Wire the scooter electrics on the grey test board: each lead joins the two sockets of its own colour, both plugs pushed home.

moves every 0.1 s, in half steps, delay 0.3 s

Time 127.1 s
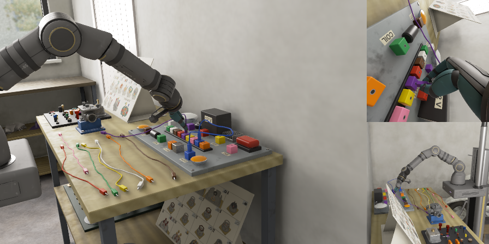C515 R499581525548586519477492597000t512533603i513549605m506538553e432499455

R504522494
R505522496
R506524494
R505520496t508522489
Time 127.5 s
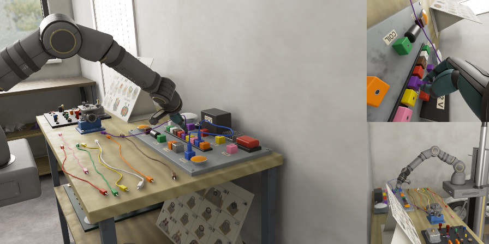C515 R499581525548586519476492597000t511534603i513550605m506538553e432500454

R504514499
R501506504
R501500504
R501498502
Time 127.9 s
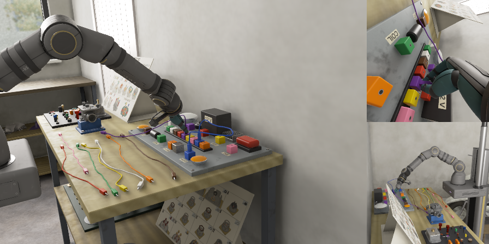C515 R499582525548586519477492597000t510534603i513550605m506538553e432500454

hold
hold
Rt506520491i504478489
Rt502509497i501490497
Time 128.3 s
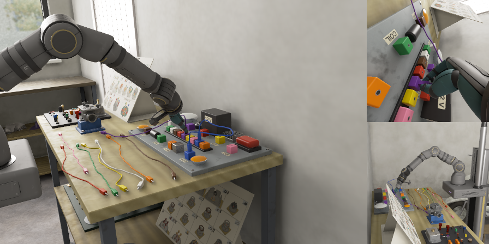C515 R499582525548586518477492597000t512533603i514549605m506538553e432499455

Rt500499500i500501500
R502500499t500499500
Rt500499500i500502500
Rt501498500i500502500
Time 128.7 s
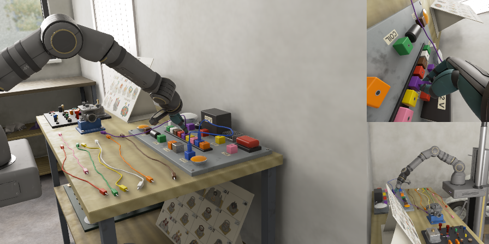C515 R499582526548586518477492597000t511532604i513550605m506538553e432499455

Rt501495500i500504500
Rt502492500i500506500m500499504
Ri499504500m500500505
Rm500500505
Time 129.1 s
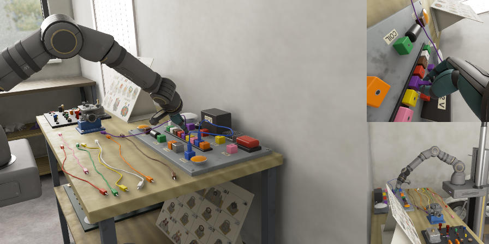C515 R499582526548586518477492597003t511529604i514553605m506538553e432499455

Rt500498501m500500505
Rm500500504
Rm500499503
R497496499m500500502
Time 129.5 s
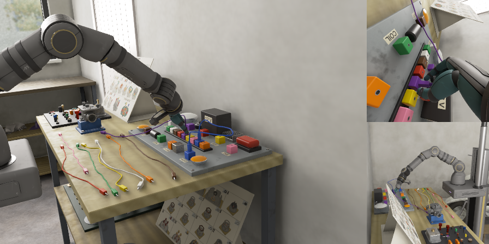C515 R499582526548586518477492597012t513522604i513557605m506537559e432499455

R493490498
R484474497501502504500
R476458498501504510500
R465448502505510521500
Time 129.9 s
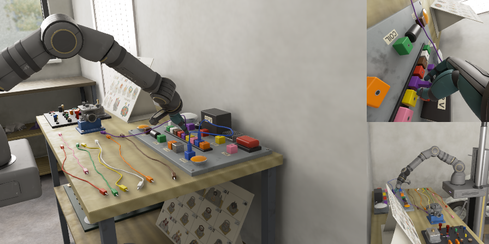C515 R499581525547586518477492597012t513522605i513557605m506536562e432499454

R455444509507514532500
R446450517509516539500
R442458522510518541500
R440466527510518541500
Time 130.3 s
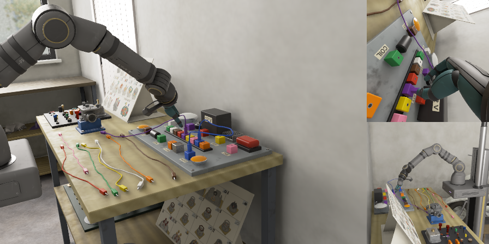C515 R492573526538591518483487598012t513522605i513557605m506537562e427492454

R438472530509518539500
R437480531509518539500
R437486532509518539500
R436490535510516541500
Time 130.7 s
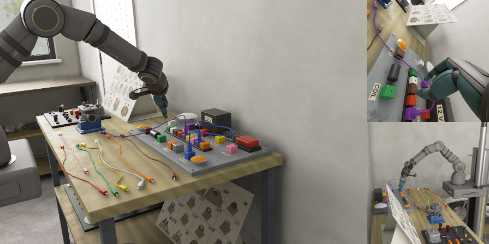C515 R480566531515597521499479598012t513522605i513557605m506537562e421486456

R436494535510516541500e486492513
R436498535510518541500
R436502535509518539500
R436508535509518539500
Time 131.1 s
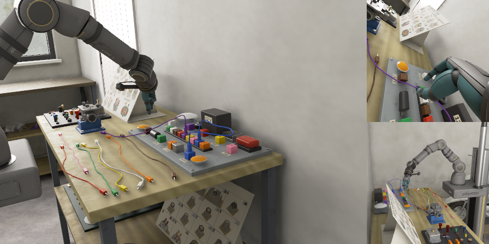C515 R467564537493596526516475596012t513522605i513557605m506537562e418484457

R436510535510516541500
R436514535510516541500
R438518534510518541500
R438524534509518539500
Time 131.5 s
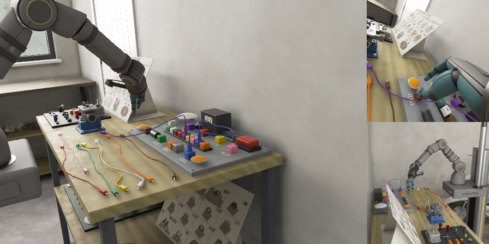C515 R454565544472590534534477591012t513522605i513557605m506537562e417484459

R440528534509518539500
R442532533509518539500
R442538533510518541500
R445544530510518541500
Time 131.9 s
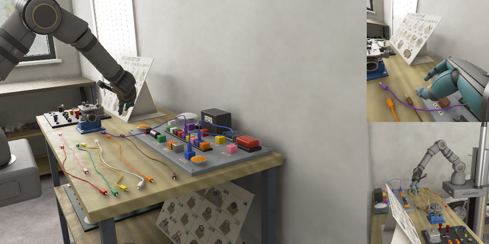C515 R442569551454578543550482585012t513522605i513557605m506537562e420486460

R450552528509516539500
R459554523508516535500
R468552518506514530500
R481540511505508520500
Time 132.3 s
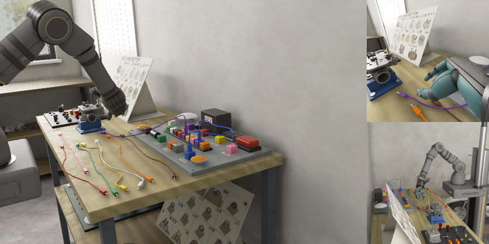C515 R430576558441561553562493578012t513522605i513557605m506537562e425494463

R489528506503504509500
R497514503
hold
hold
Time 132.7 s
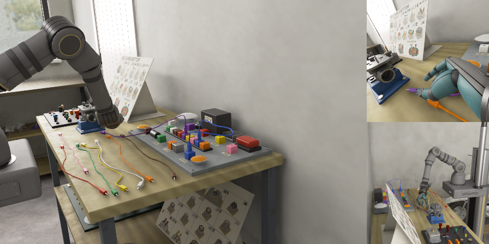C515 R426584561436550559568500574012t513522605i513557605m506537562e429502466

hold
R494502506500502500500
R486506515500504500500
R474514528500510500500
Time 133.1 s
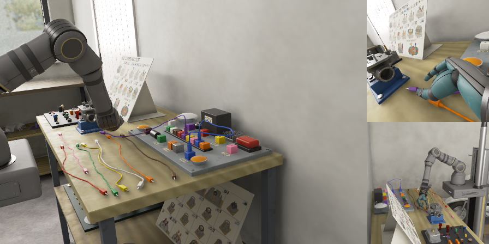C515 R425585561437550559568500573012t513522605i513557605m506537562e429502466

R470522536500512500500
R473528531500512500500
R483530519499510498500
R492522507
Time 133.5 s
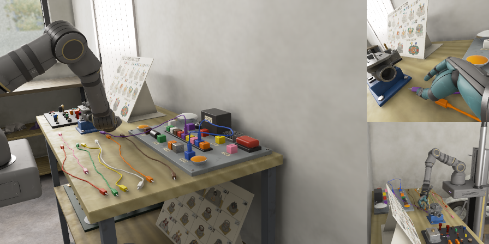C515 R421588566439550562572500570012t513522605i513557605m506537562e428504471

R497512503500502500500
R500504500
hold
hold
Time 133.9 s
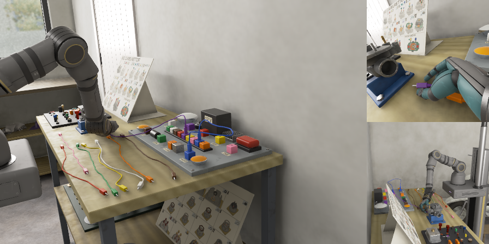C515 R419592568443550565575499567012t513522605i513557605m506537562e427507475

Rt499503500i500497500
Rt499505500i500495500
Rt499505500
Rt499506500i500495500
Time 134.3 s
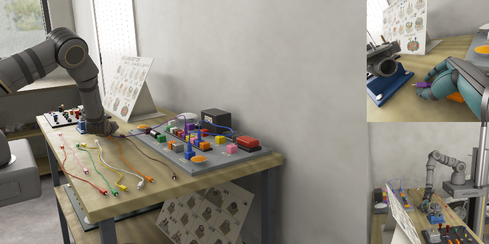C515 R419592568442550565574500567011t513522605i513557605m506537562e427507475

Rt500506500i501495500
Rt500506500i501494500
Rt500505498i501494498
Rt500510497i501490497m500500498
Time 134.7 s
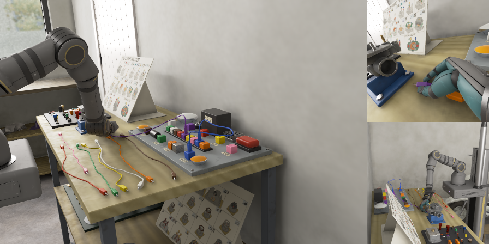C515 R419592568442550565574500567004t513528605i513552606m506537562e427507475

Rt500509497i501492497m500500497
Rt500507498i501494498
Rm500500497
Rm500500497
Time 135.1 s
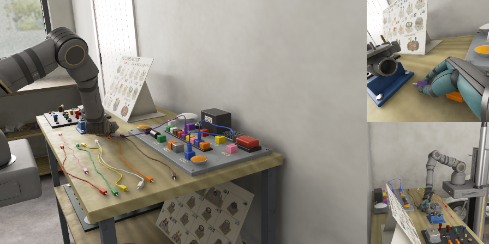C515 R419592568442550565574500567000t514530605i513549605m506537561e427507475

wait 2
Ri501493498m500500498e492494507
Re478488522
Re463480534
Re457480540
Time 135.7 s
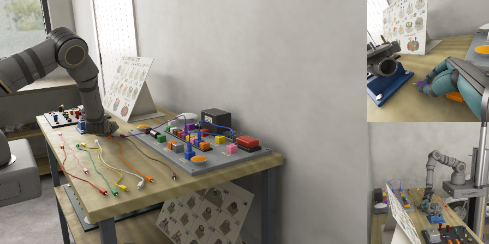C515 R419592568442550565574500567000t514530605i513549605m506537557e426507475

Re456482537
hold
hold
hold
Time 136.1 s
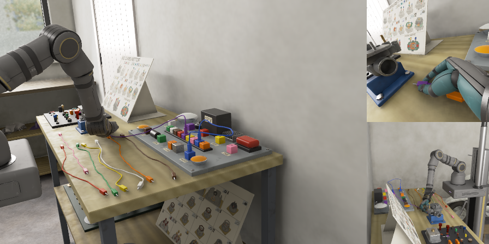C515 R419592568442550564574500567000t514530605i513549606m506537555e419503482

R501494497
R501486497
R502470499499500498500
R504450499497500497500
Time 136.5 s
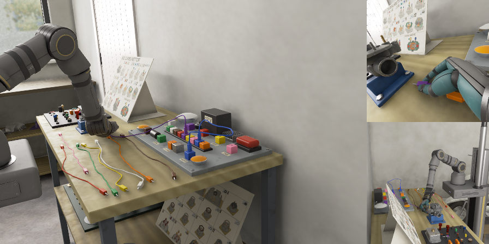C515 R419592568442550565574500567000t514530605i513549606m506537555e418503483

R508420497494498494500
R511396494490496489500
R516380492488496483500
R524374490487494481500t499507497i501492497m500500499
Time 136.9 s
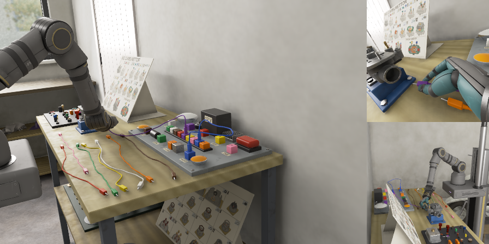C515 R420584568443552563574500567000t514530605i513549606m506537555e415496480

R533374486487494481500t500509497i502490497m500501498
R541378484485494482500t500507497i502492497
R552384480485496482500t500509497i501491497
R564392476485496482500t500506498i501494498
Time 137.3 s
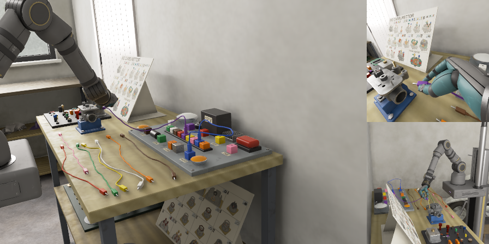C515 R424561566448564557572497570000t513530604i513549605m506537555e406481469

R578408469485496482500
R586430466486494484500i501494498m500499501
R578460469489496487500
R563484474490496491500
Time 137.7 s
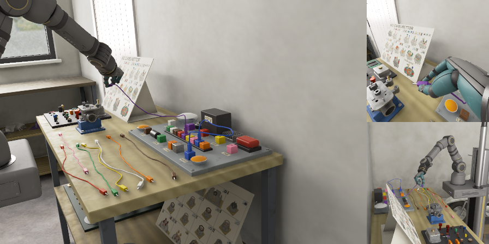C515 R435541562455575549569494572001t513530604i514549605m506538553e400474461

R538498482
R522504490497498497500
hold
hold
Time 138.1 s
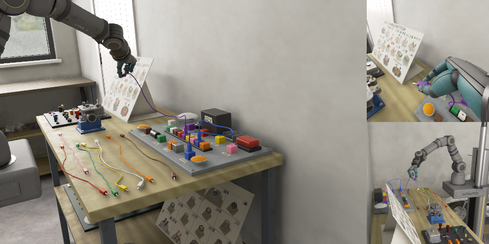C515 R448536557459580543567495574000t513530604i513549605m506537554e401475462

R501500497
hold
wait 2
B500501500
B500509500
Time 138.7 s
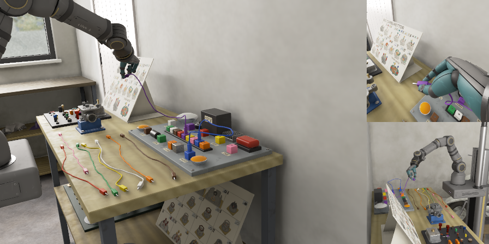C515 R449537556460581543567494574000t513530604i513549605m506537554e402475462

B500524500
B501540500
B501550500
B501553501
B501548501
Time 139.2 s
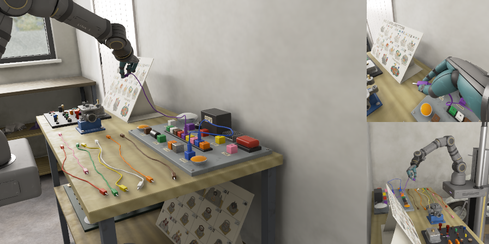C515 R446536561459581543567494574000t513530604i513549605m506537554e397475470

B501537500
B500521500
hold
hold
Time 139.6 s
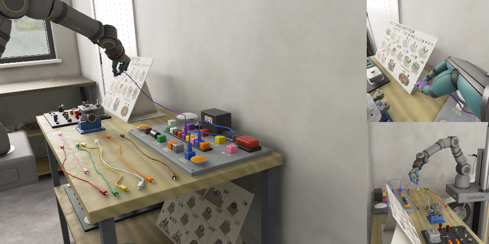C515 R435537582460581542566494574000t513530604i513549605m506537554e388475488

hold
hold
hold
hold
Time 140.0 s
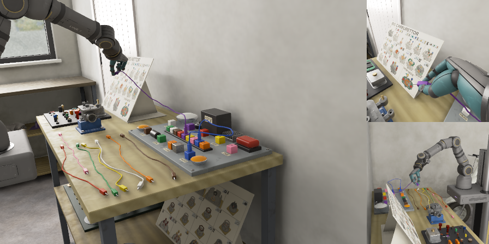C515 R434536583459581543567494574000t513530604i513549605m506537554e387475489

hold
R513500494497500497500
R526502489495498493500
R552504480489496487500
R574506470485494480500
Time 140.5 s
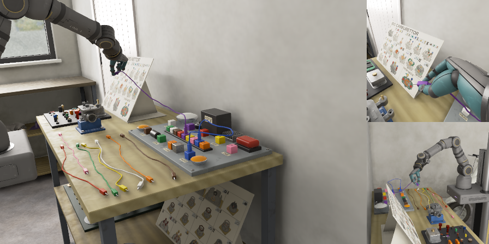C515 R434537584460581542566494574000t513530604i513549605m506537554e387475489

R595508463480492473500
R606510459476492468500t501506499i501492498
R614514456474492467500t501508498i501491497
R613516454474492467500t501509497i502490496m500501499
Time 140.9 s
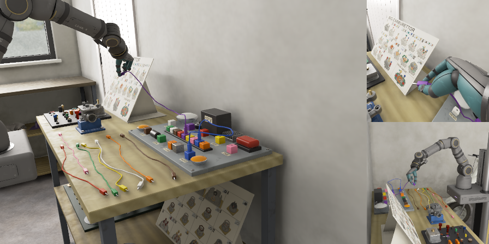C515 R445538580467588535564494577000t513530604i513549605m506537554e391478491

R613522454474492467500t501511496i502489496
R611526455476492466500t501512496i502488496
R608532458476490466500t501513495i502487495m500500499
R606540459476490466500
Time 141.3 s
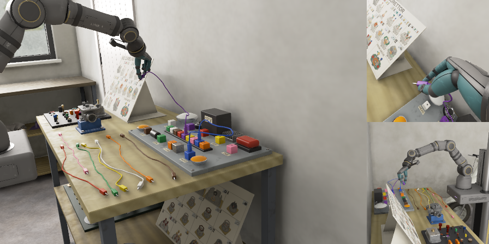C515 R466541571485597518558494582000t514530604i513549605m506537554e399485495

R601552461474492467500
R595566463476492466500
R576582469476492466500
R559594475476492468500
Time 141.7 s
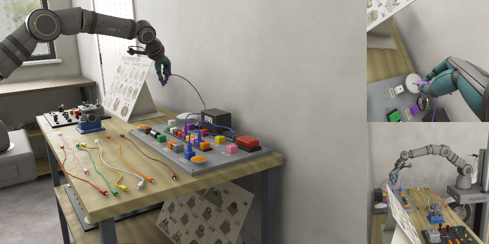C515 R488548563506600502551496586000t514531604i513548605m506538553e408496499

R535592486481494477500
R519580493488496485500
R506556498t500511497i502489496
R502534499t499506498i501493497
